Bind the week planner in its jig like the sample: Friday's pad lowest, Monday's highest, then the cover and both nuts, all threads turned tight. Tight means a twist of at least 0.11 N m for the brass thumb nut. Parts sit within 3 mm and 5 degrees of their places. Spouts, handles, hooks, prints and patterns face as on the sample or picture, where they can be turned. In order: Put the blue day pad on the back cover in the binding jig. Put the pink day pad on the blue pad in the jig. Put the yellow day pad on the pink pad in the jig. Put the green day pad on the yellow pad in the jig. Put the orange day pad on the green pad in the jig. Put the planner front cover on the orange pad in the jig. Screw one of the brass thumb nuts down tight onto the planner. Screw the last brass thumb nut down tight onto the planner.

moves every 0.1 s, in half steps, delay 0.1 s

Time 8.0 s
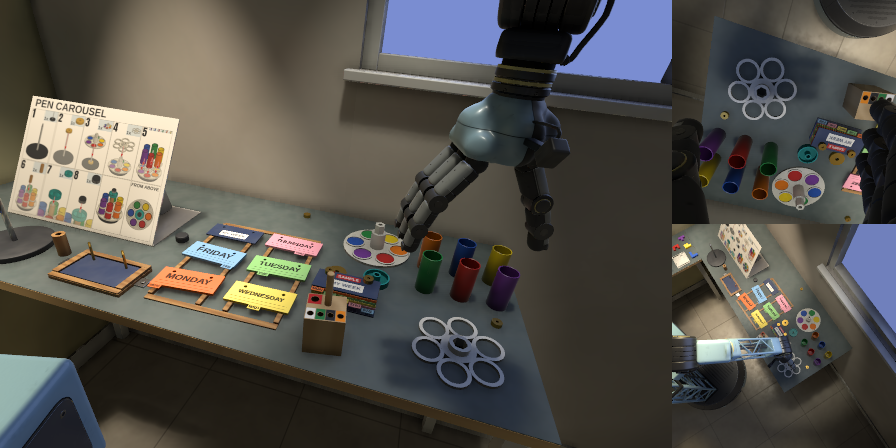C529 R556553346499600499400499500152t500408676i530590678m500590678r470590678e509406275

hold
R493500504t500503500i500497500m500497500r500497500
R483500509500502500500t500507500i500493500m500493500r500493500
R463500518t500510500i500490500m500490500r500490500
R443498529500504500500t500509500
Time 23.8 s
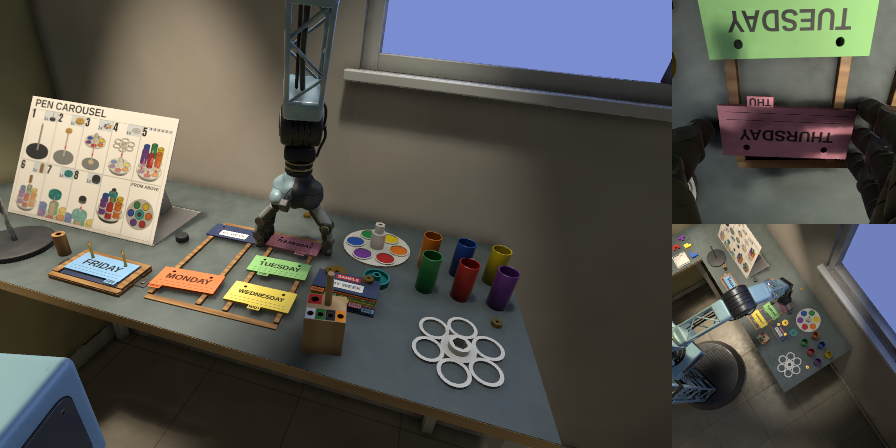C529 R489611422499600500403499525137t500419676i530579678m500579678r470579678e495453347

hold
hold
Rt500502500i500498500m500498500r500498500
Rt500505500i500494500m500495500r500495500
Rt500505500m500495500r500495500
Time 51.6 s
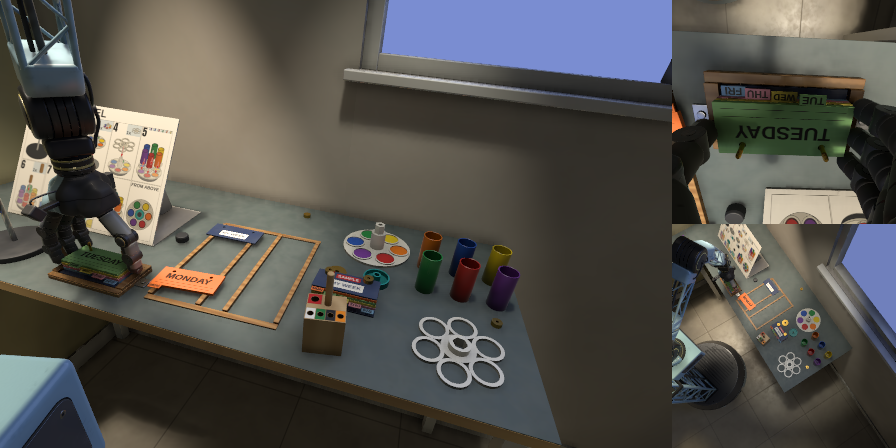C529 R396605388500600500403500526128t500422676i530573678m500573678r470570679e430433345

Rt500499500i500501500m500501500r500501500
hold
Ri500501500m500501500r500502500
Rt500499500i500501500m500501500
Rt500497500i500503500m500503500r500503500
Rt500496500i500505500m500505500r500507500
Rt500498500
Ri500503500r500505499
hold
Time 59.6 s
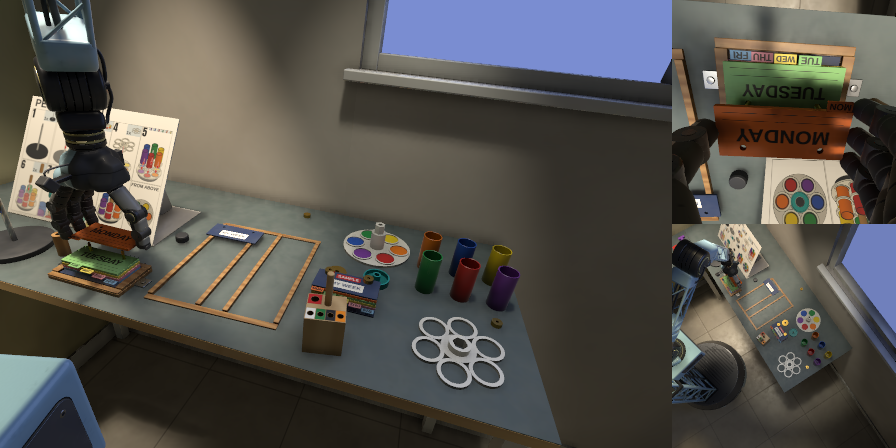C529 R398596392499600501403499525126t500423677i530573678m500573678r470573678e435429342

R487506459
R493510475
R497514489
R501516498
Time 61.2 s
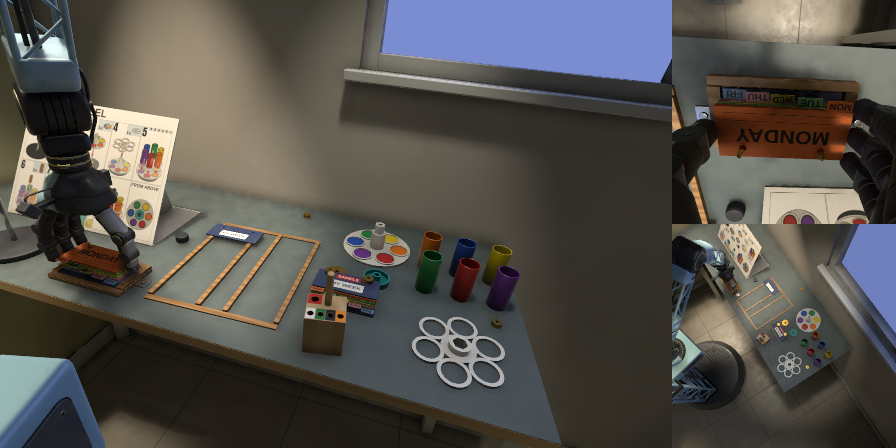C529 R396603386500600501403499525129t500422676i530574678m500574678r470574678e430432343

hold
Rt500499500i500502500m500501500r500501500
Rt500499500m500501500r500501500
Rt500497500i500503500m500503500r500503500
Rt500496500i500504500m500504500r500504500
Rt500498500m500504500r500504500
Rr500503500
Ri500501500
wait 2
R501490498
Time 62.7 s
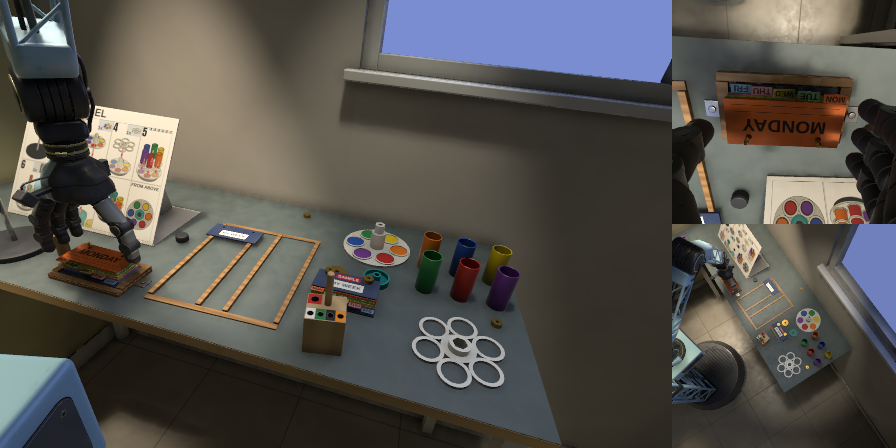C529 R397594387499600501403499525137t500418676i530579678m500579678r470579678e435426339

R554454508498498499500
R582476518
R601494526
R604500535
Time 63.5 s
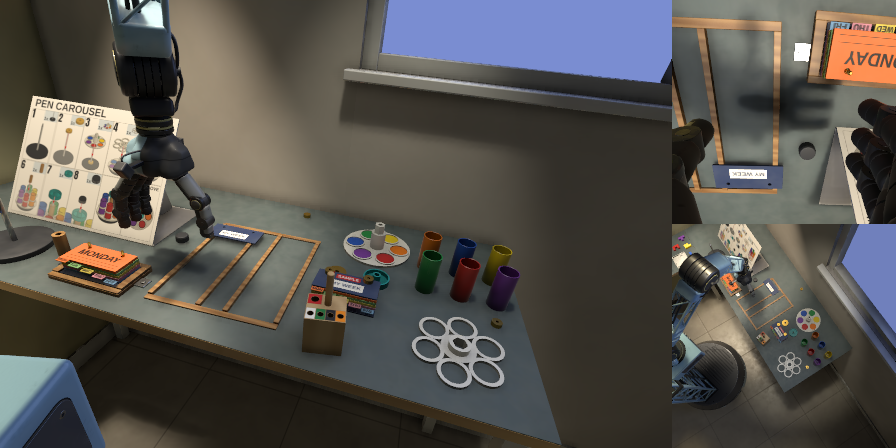C529 R433588401499600500403499523137t500418676i530579678m500579678r470579678e461426338

R571500584
R561500591
R549504594501498498500
R537518586
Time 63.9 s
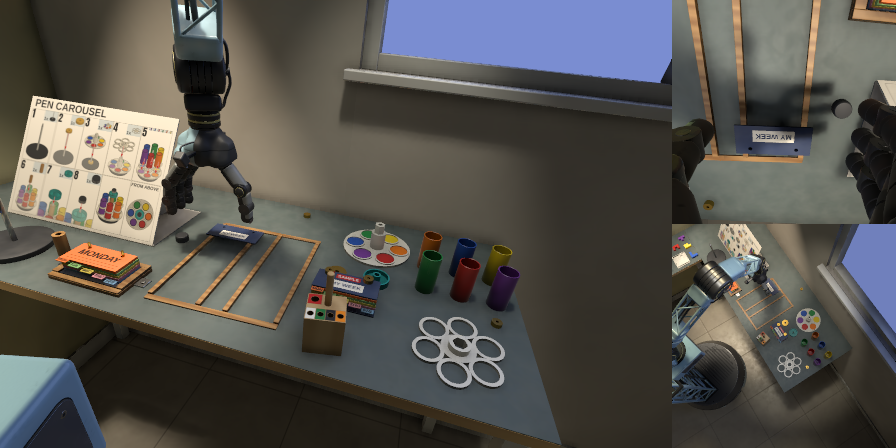C529 R447588420500600499402500522137t500418676i530579678m500579678r470579678e470435344

R527536571
R518550545
R508554521
R500546506
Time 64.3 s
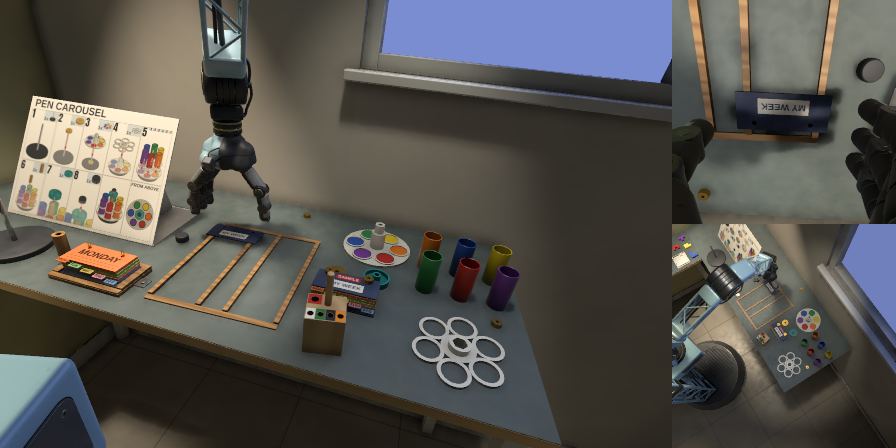C529 R451598431500600499402500522137t500418676i530579678m500579678r470579678e472447352

R499534502
R500520500
R500508500
hold
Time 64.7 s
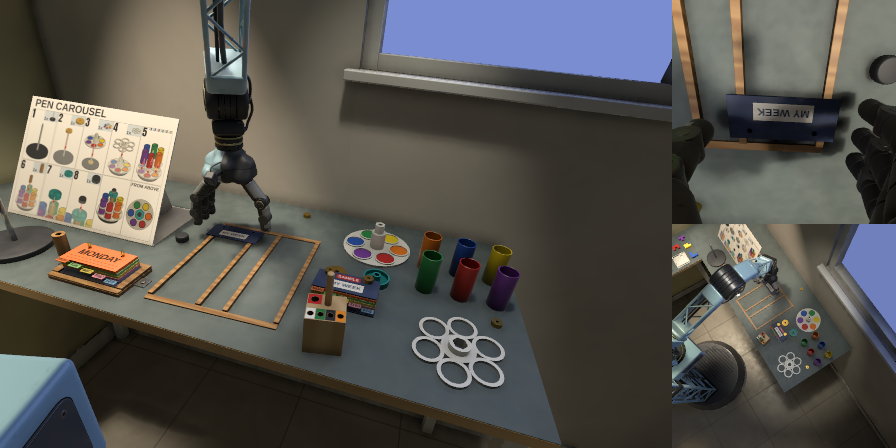C529 R451603431500600500402500522137t500418676i530579678m500579678r470579678e471450354

hold
R501510498
R501518498499500502500
R500528500
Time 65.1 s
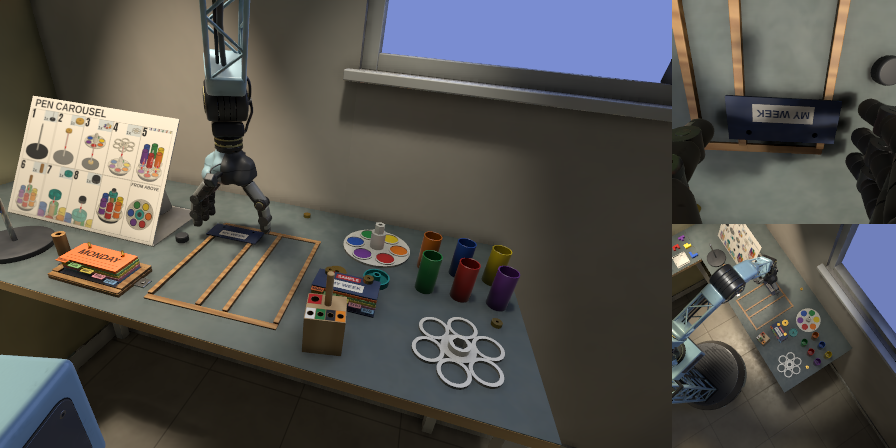C529 R451605431500600500402500522137t500418676i530579678m500579678r470579678e472451354

R501532502
R500530500
R500522500
R500512500
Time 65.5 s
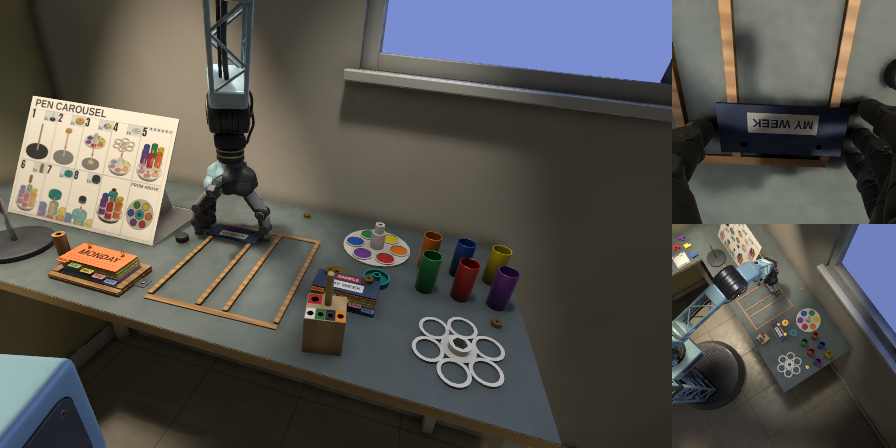C529 R451611431500600500402500522137t500418676i530579678m500579678r470579678e472455356

R500506500
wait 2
Rt500504500i500497500m500497500r500496500
Rt500506500i500495500m500495500r500495500
Rr500495500
Ri500495500m500495500r500495500
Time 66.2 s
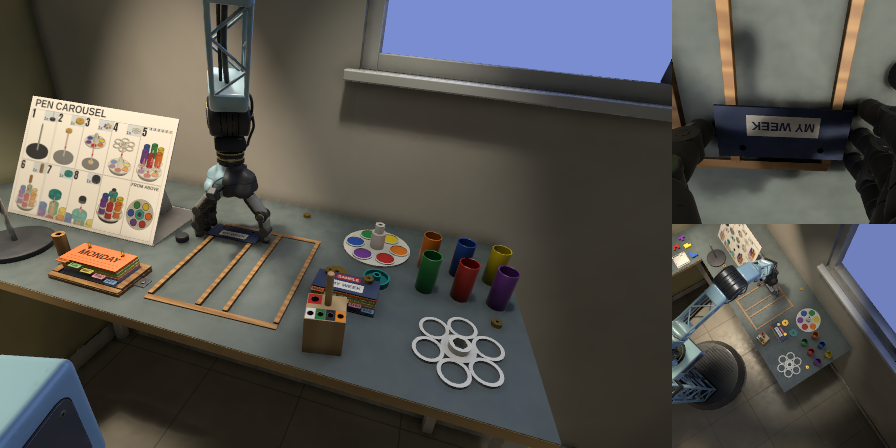C529 R451611431500600500402500522132t500421676i530576678m500576678r470575678e472456357

Ri500494500m500495500r500495500
Rt500504500m500495500
Rt500502501i500499501m500499501r500499501
Rt500505502i500499501m500499501r500498501
Rt500507502i500498501m500498501r500497501
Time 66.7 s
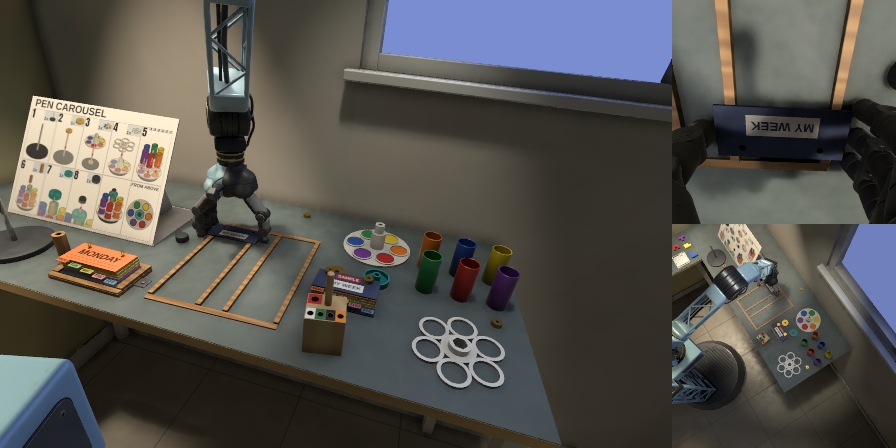C529 R451611431499600500402499522128t500422676i530573678m500573678r470573678e472456357

hold
R498500499t500508501i500496500m500495500r500495500
R498492499
R500480500r500495500
R500464500
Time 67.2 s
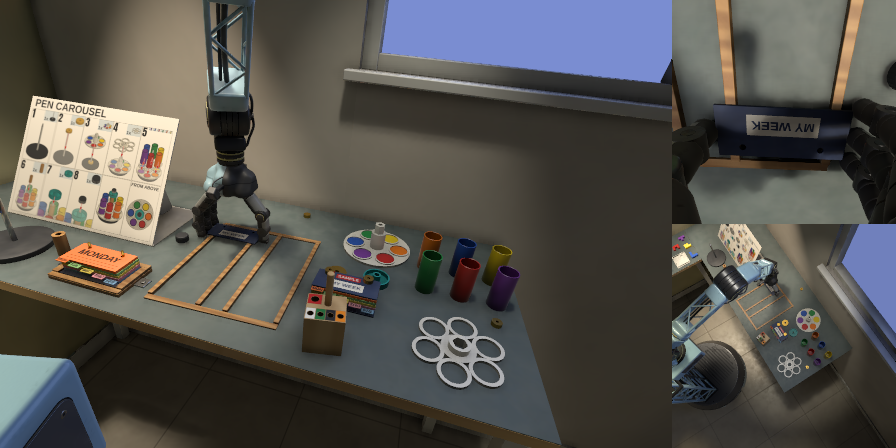C529 R451610431500600500402500522126t500423676i530572678m500572678r470572678e472454356

R501446498
R499426498
R496422486
R487432467
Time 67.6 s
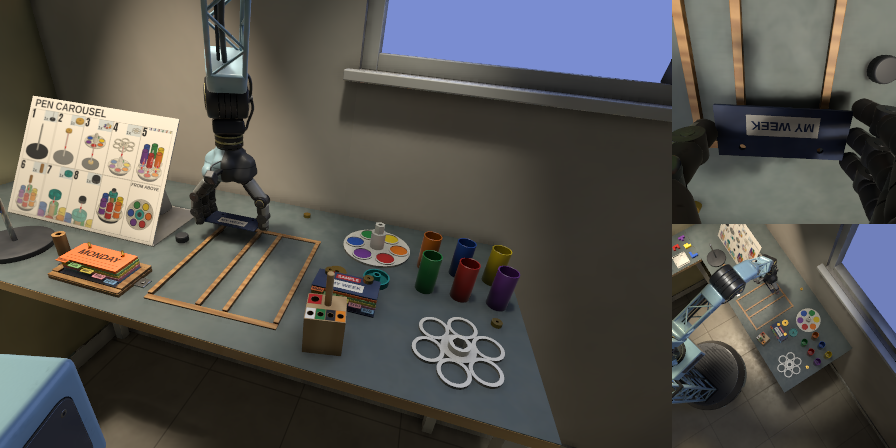C529 R451597431500600500402500522126t500423676i530572678m500572678r470572678e472444350

R474456446500502500500
R460478424
R449494412
R438500413
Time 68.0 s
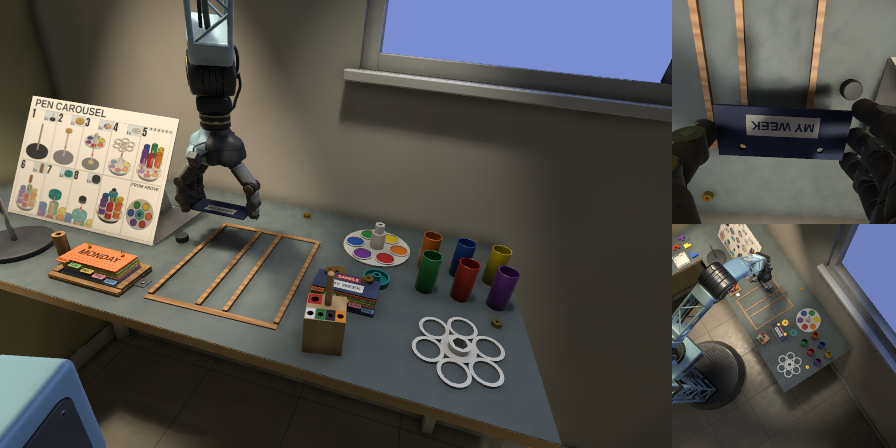C529 R444589418500600501403500522126t500423676i530572678m500572678r470572678e467432342

R430500421498502501500
R418500432
R407500447498502499500
R399500462498502499500
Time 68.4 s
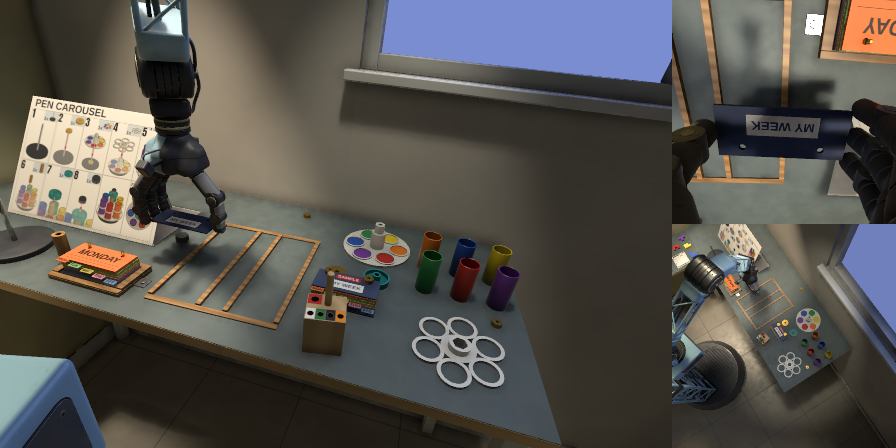C529 R428589402499600500403499524126t500423676i530572678m500572678r470572678e455426339

R399500474
R406502487
R420510495
R435520500499502502500e468520518
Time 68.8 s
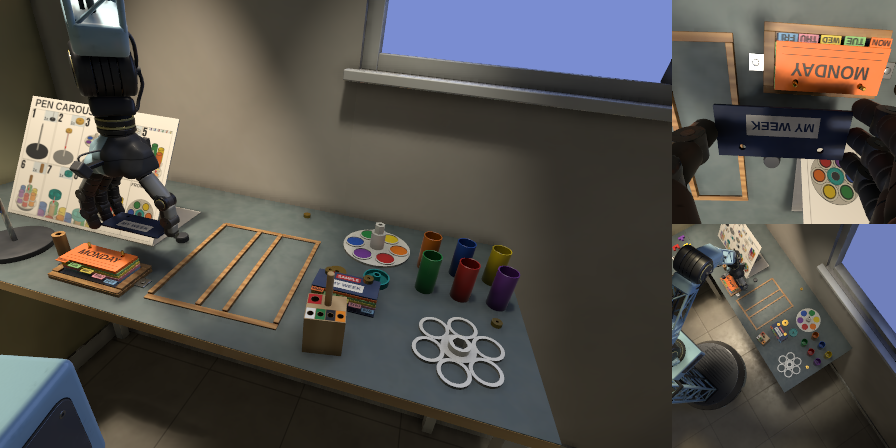C529 R407590397500600500403500524126t500423676i530572678m500572678r470572678e442427340

R456526500e478522518
R477526500e485520516
R489522501e490514512
R498512501e496508507
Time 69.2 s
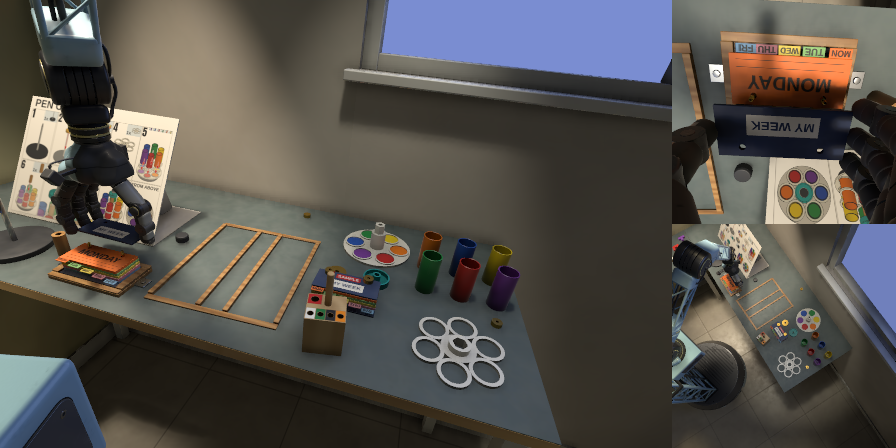C529 R399595397500600499403500525126t500423676i530572678m500572678r470572678e438431344

Re499502502
hold
hold
R497500489
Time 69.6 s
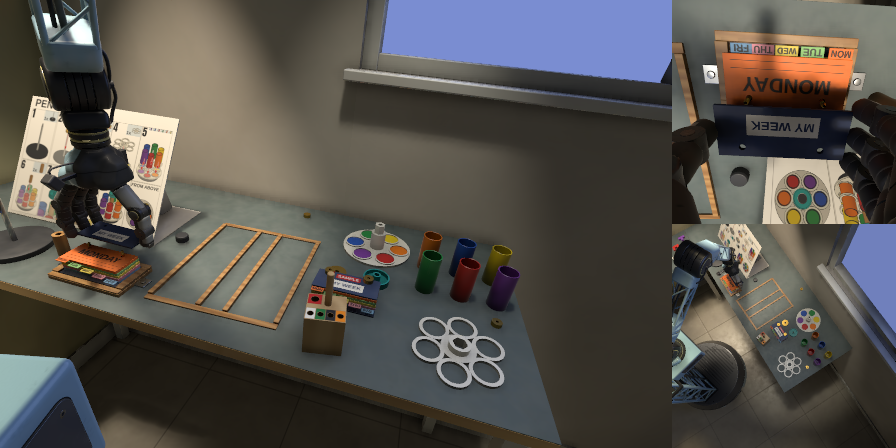C529 R399596397499600500403499525126t500423676i530572678m500572678r470572678e438431344

R494502477
R490502464501500498500
R486504456
R487508461
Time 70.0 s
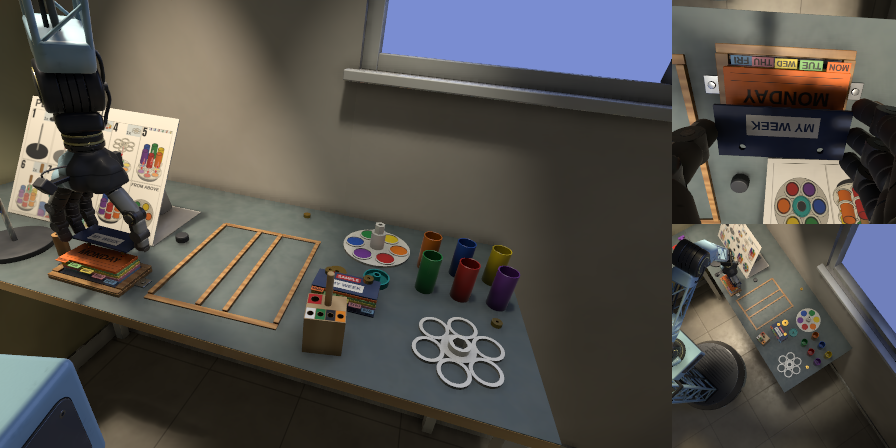C529 R398597391500600500403500525126t500423676i530572678m500572678r470572678e434429342

R493512473
R498514487500498500500
R499514496
R500516500
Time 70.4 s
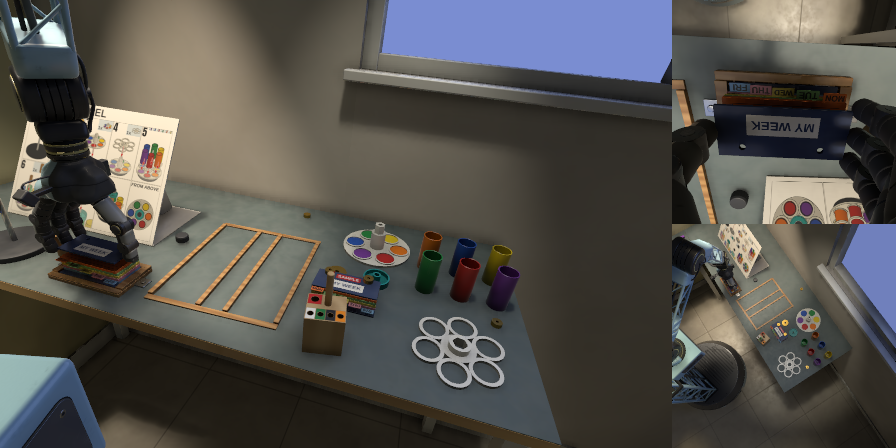C529 R396599386500600500403500525126t500423676i530572678m500572678r470572678e432429342

R500518500
R500514500
R500506500
hold
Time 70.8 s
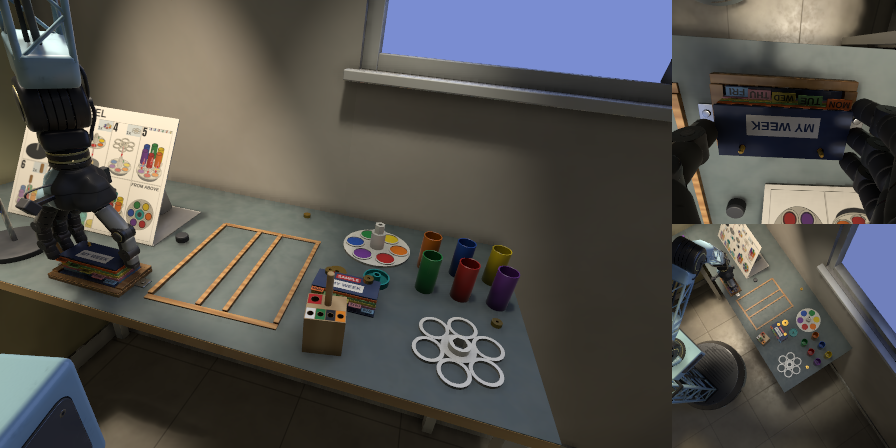C529 R396602387500600500403500524126t500423676i530572678m500572678r470572678e431431343

hold
Rt500504501i500498501m500498501r500497501
Rt500499500i500500501m500500501r500500501
Ri500501500m500501500r500501500
Rt500499500
Rt500499500i500501499m500501499r500501499
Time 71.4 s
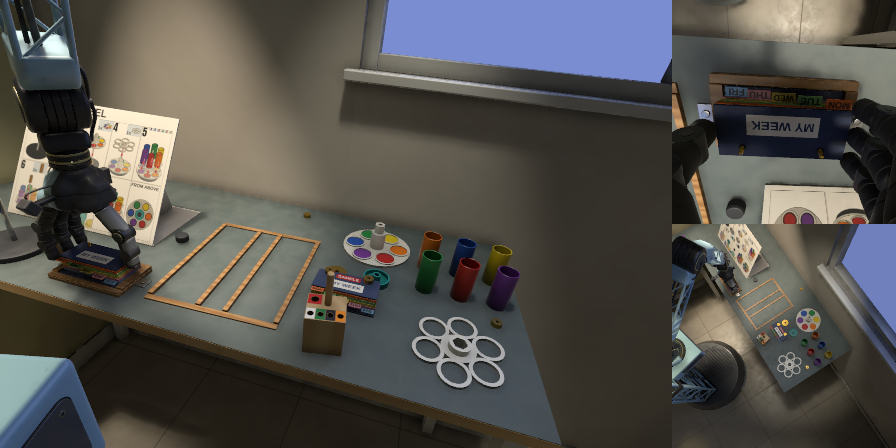C529 R396603387500600500403500525129t500421676i530573678m500573678r470573678e431431343

Rt500499500i500502500m500502500r500502500
Rt500495500i500505500m500505500r500505500
Rt500496500i500505500m500505500r500506500
Rt500498500
Rt500501500
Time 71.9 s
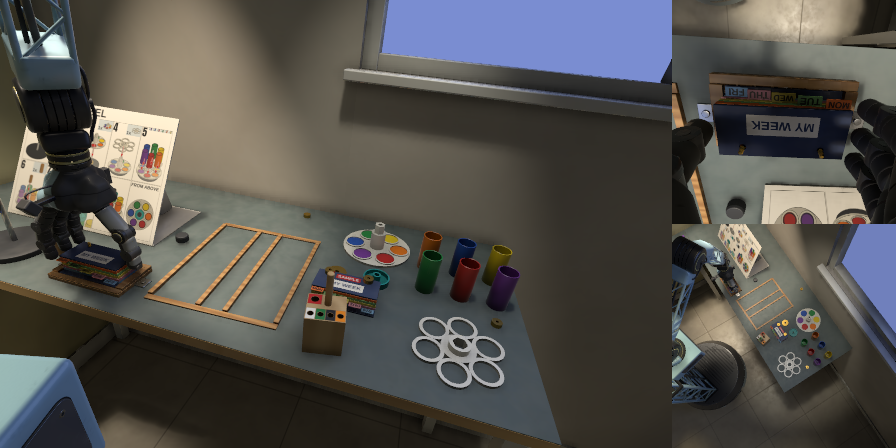C529 R396602387500600500403500525137t500418676i530579678m500579678r470579678e431431343

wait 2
R500496500
R500484500
R501468498
R501454498
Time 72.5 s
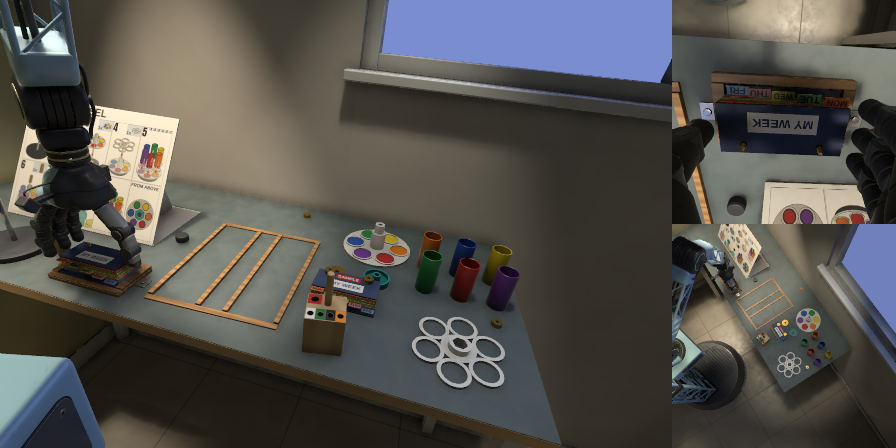C529 R396599386500600500403500525137t500419676i530579678m500579678r470579678e432429341

R502452501
R501460502
R499474502
R498486499
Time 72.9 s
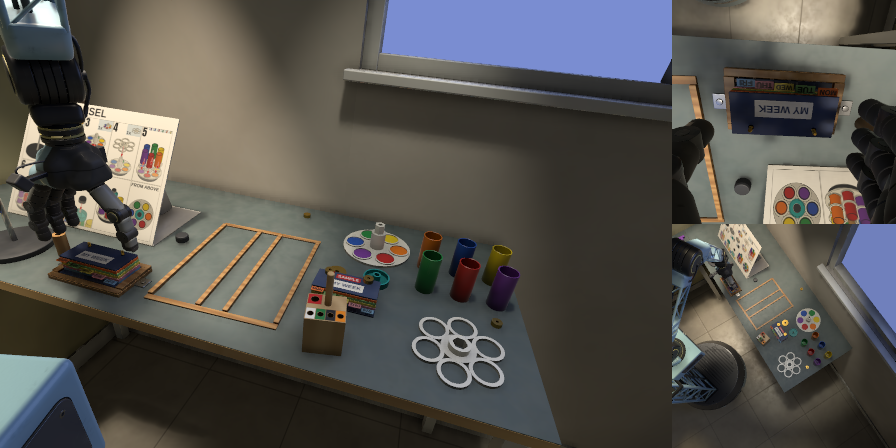C529 R396591387500600500403500524137t500419676i530579678m500579678r470579678e435424337

R500494500
hold
hold
hold
Ri500503500r500502500
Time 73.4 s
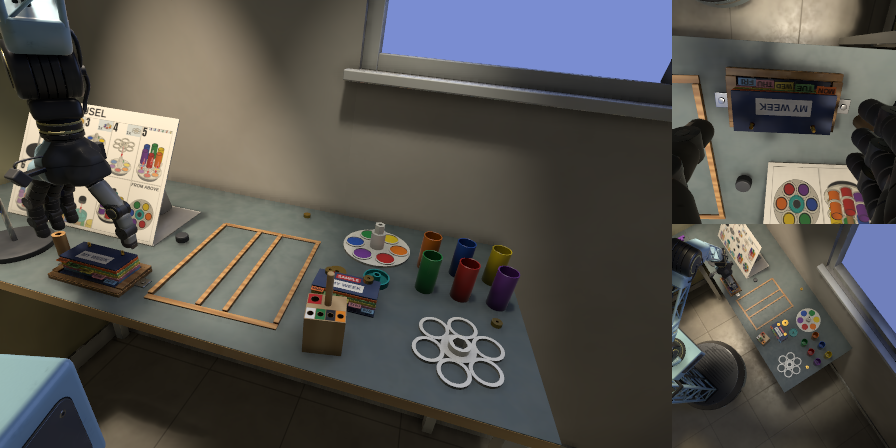C529 R396590387500600500403500524137t500419676i530579678m500579678r470579678e435423337

Rt500497501i500514497m500504501r500514497
Rt500494501i500531490m500508501r500525492
Rt500494501i500533486m500510500r500536484
Rt500493500i500530483m500507500r500528485
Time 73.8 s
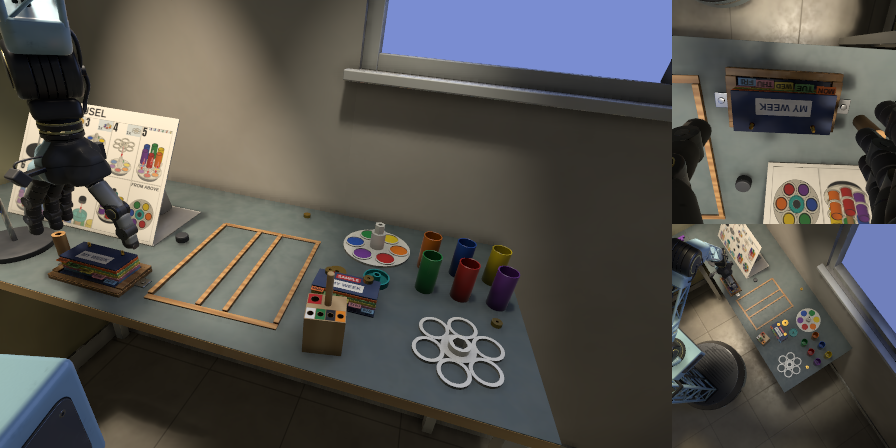C529 R396590387500600500403500524152t500413677i530610667m500588678r470610667e435423337

Rt500494500i500518487
Rt500496499r500508494
Rr500505497
Ri500502499r500504497
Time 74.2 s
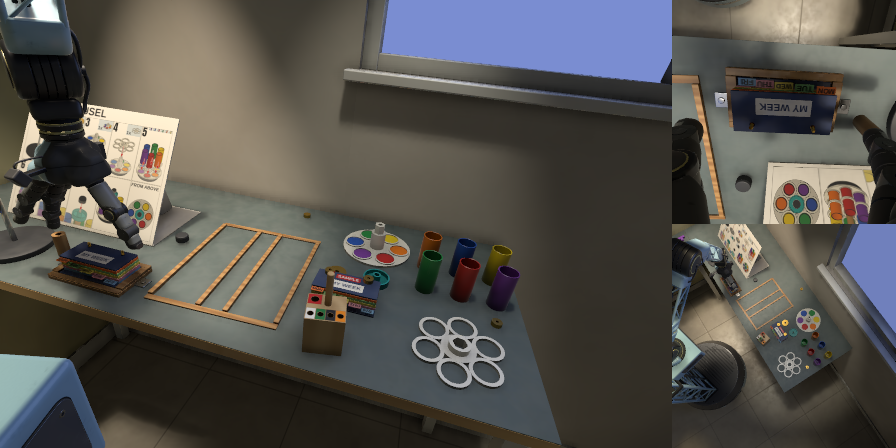C529 R396590387500600500403500524152t500408676i530624657m500591678r470622659e435423337

Rt500503500m500496500r500502498
Rt500506500m500493500
Rt500509500m500491500r500503497
Rt500510500m500490500
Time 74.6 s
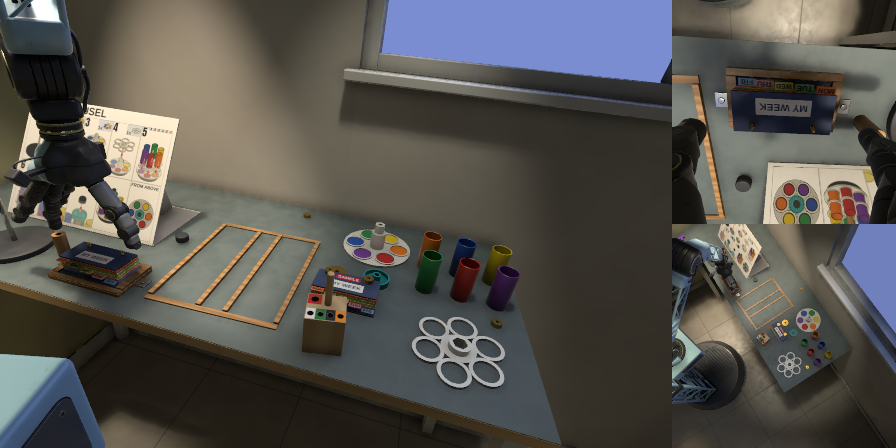C529 R396590387500600500403500524143t500415676i530625657m500582679r470620661e435423337

Rt500510500m500490500
Rt500508499m500490499
Rt500507499m500490499
Rt500506499m500490499
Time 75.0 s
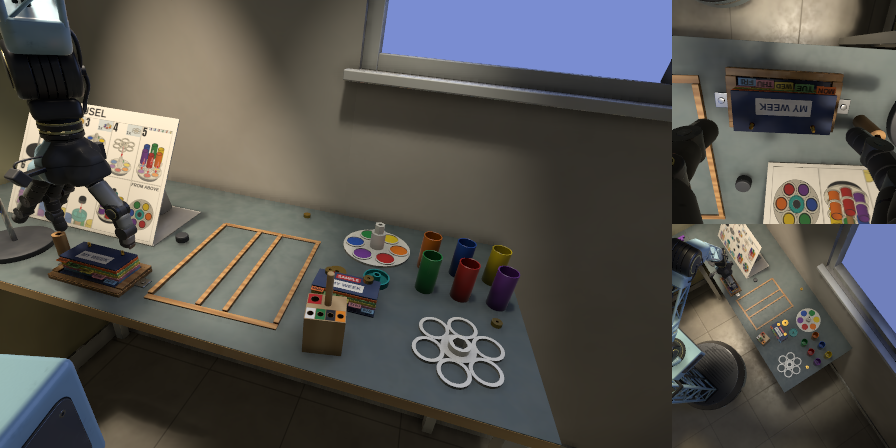C529 R396590387500600500403500524122t500425676i530625657m500570678r470620661e435423337

Rt500507500m500490500
Rt500507500m500489500
Rt500508500m500489500
Rt500509500m500488500
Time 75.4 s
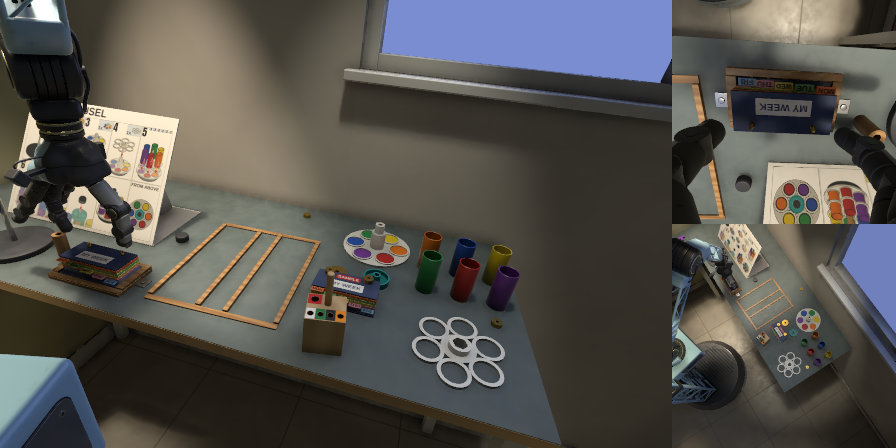C529 R396590387500600500403500524102t500432676i530625657m500557678r470620661e435423337

Rt500509500m500488499
Rt500509500m500488494
Rt500509500m500488489
Rt500509500m500489485
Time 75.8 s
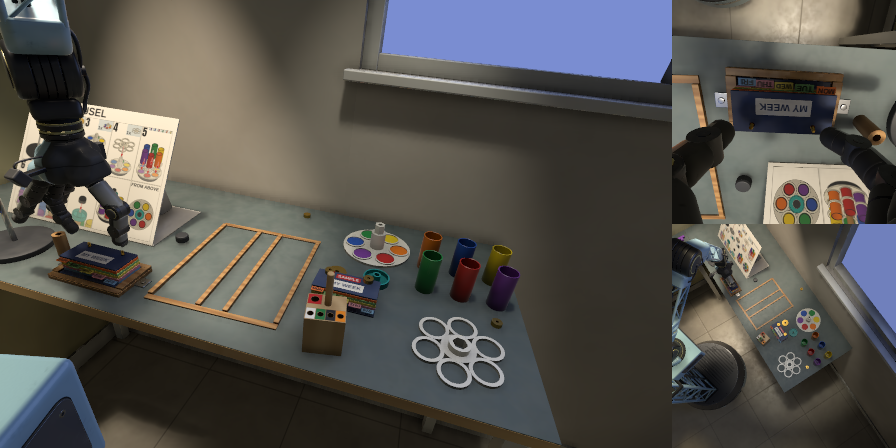C529 R396590387500600500403500524077t500441676i530625657m500541672r470620661e435423337

Rt500509500m500490488
Rt500509497m500491493
Rt500510492m500492498
Rt500511487m500497499
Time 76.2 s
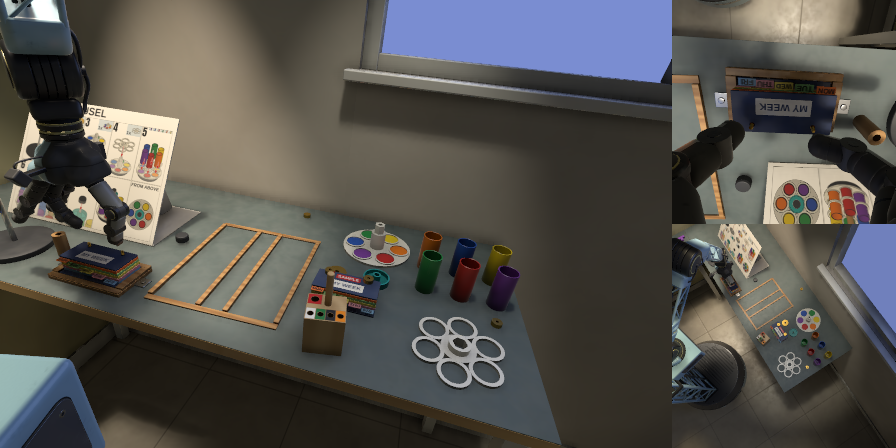C529 R396590387500600500403500524051t500455671i530625657m500528660r470620661e435423337

Rt500511485m500496500
Rt500511489m500498500
Rt500509494m500498500
Rt500507498
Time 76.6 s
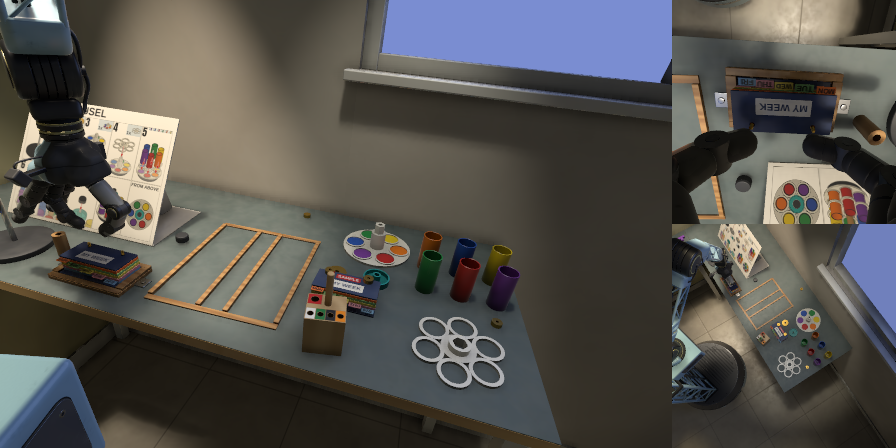C529 R396590387500600500403500524036t500467658i530625657m500526660r470620661e435423337

Rt500496504m500498499
Rt500498503i500497502m500492497r500502498
Rt500503500i500500499m500501500r500505496
Ri500501499m500502501
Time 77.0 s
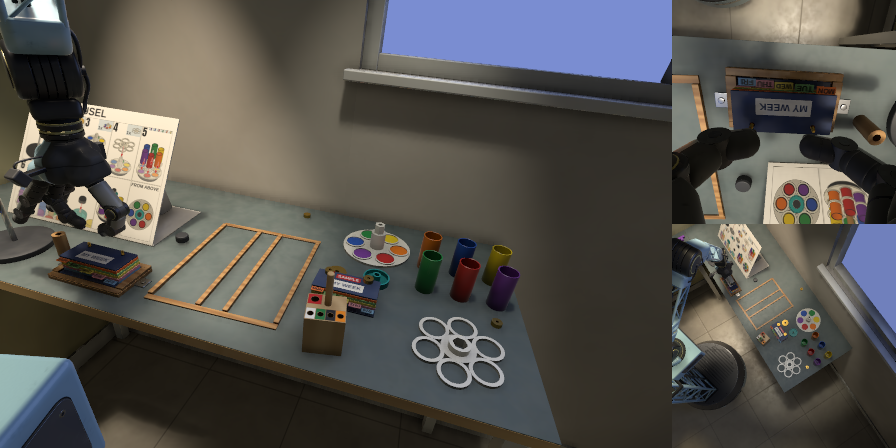C529 R396590387500600500403500524032t500467660i530622659m500522659r470620661e435423337

R504496501
R512488503
R530486511502496501500
R556490521504492499500
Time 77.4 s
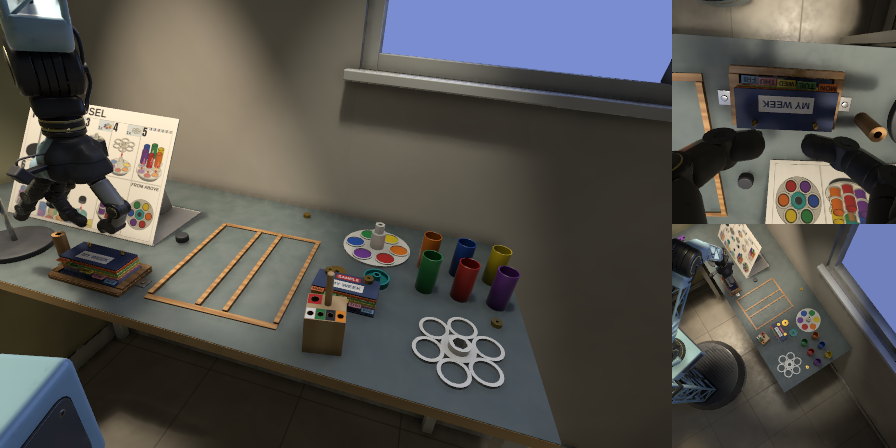C529 R399588388500600501403500523031t500471658i530625657m500526660r470623658e437422336

R580496532506490500500
R594498540506488500500
R604498543506488500500
R605500548506488500500
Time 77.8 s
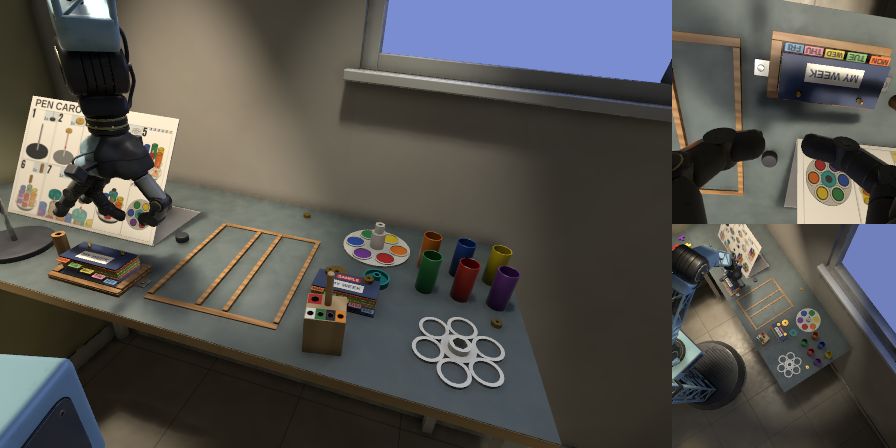C529 R421588397500600505401499514031t500471658i530625657m500526660r470623658e450422336

R604500551508486500500
R601500555509486498500
R598500556509486498500
R597498560508486500500
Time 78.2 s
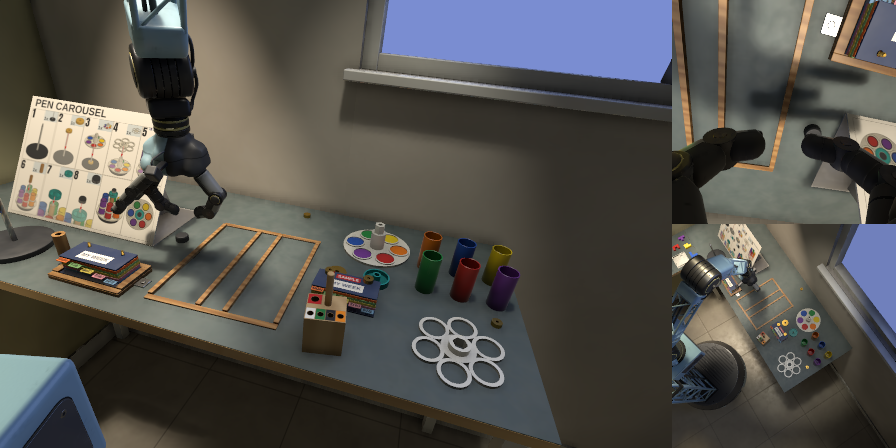C529 R439588407499599510400498504031t500471658i530625657m500526660r470623658e465425336

R596500564508486500500
R593500567508488500500
R588500570508488500500
R584500575508486502500
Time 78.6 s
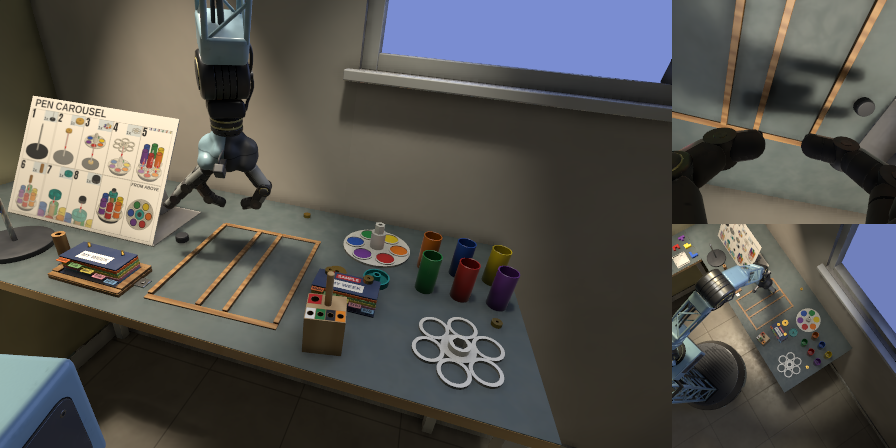C529 R459588422497599515400498494031t500471658i530625657m500526660r470623658e482432337

R583500579508486502500
R579500584508486500500
R570500587508488500500
R567500591508488502500
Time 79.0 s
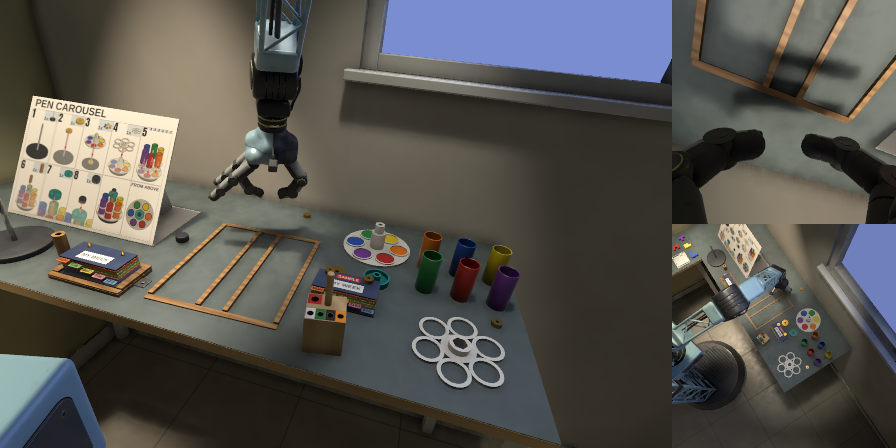C529 R476588440494598519401497484031t500471658i530625657m500526660r470623658e497444340

R565500592508490502500
R563502592
R552514584504498499500
R542536569
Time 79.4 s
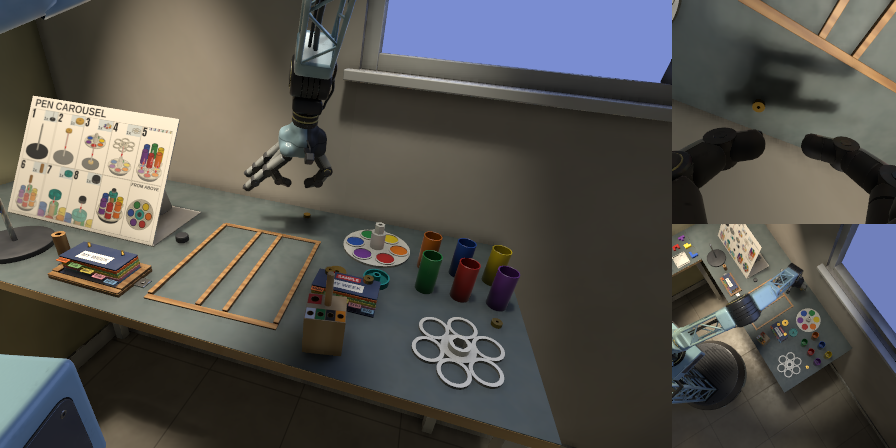C529 R489589459491597522402496478031t500471658i530625657m500526660r470623658e504460346

R528556546
R514564525
R502560509e504546516
R498548501
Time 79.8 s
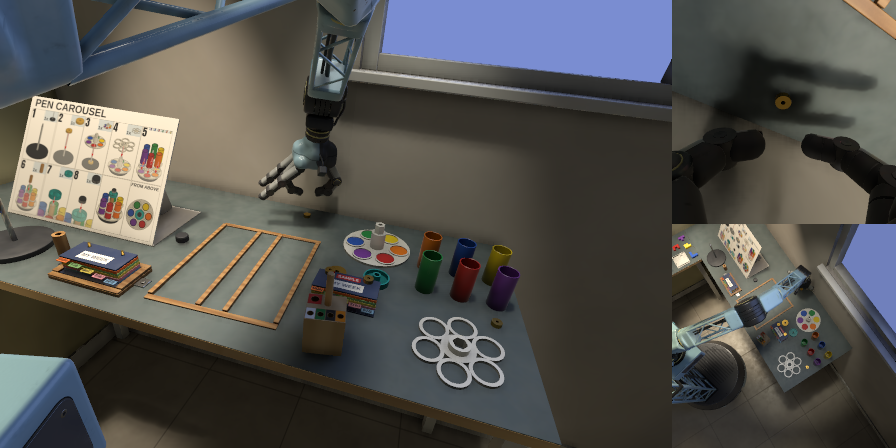C529 R493601466491597522402496478031t500471658i530625657m500526660r470623658e505474351

R500532500
R498518499
hold
hold
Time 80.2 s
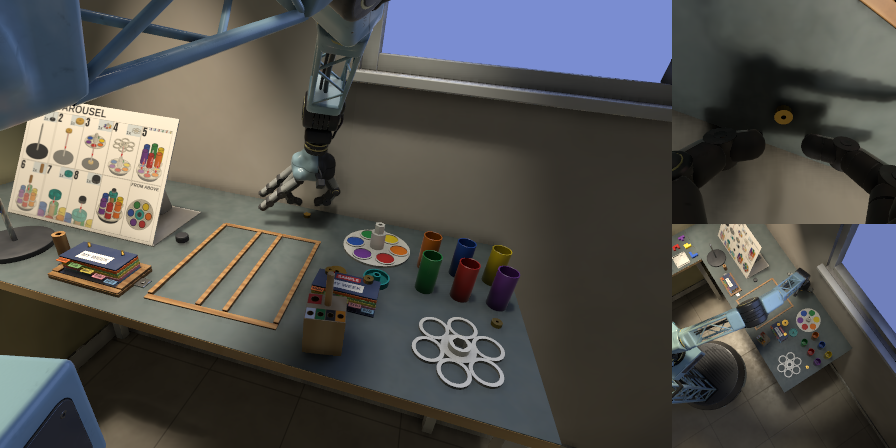C529 R493606466491597523402496478031t500471658i530625657m500526660r470623658e505477352

hold
R500500500
R500502500
R498512501
R498522501
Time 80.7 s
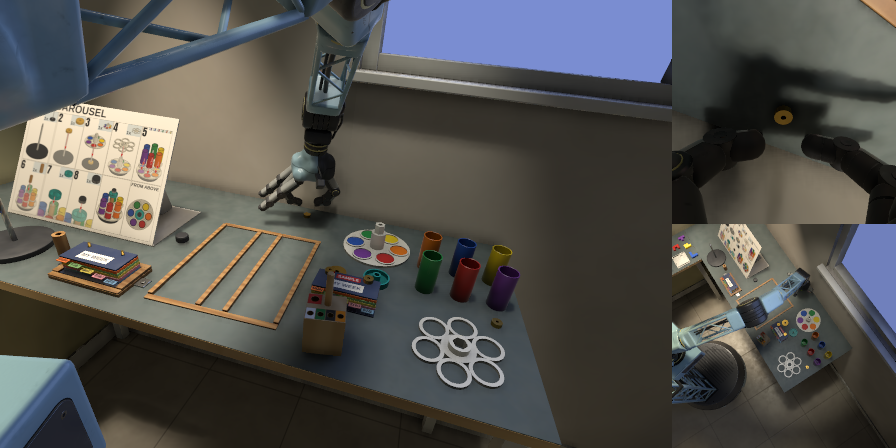C529 R493606466492597523402497478031t500471658i530625657m500526660r470623658e505478352

R498534499
R500540500
R500536500
R500524500
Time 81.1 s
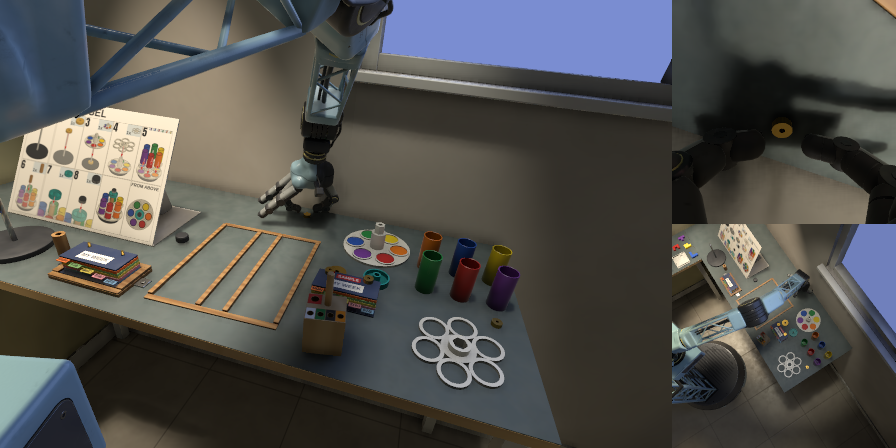C529 R493615466491597522402496478031t500471658i530625657m500526660r470623658e504483354

R501512498
R501506498
hold
hold
